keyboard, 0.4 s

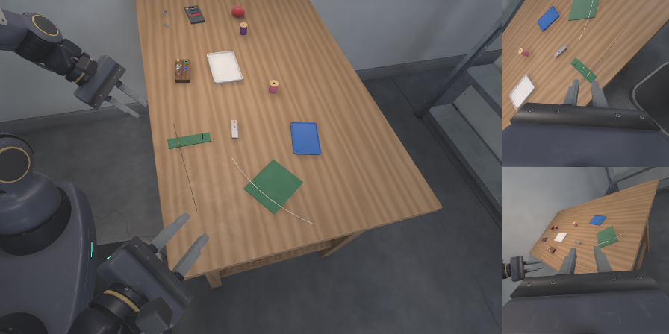R -63 421 122, 44 38 81, 66 47 -58, 34. L -240 531 459, 65 76 -6, -51 38 -77, 24. Camera 681, 6 87 50, 100 -7 0

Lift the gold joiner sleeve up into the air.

R> d17 f7 w23 i3 e8 j7 L> d37 f30 s2 i5 e9 j13
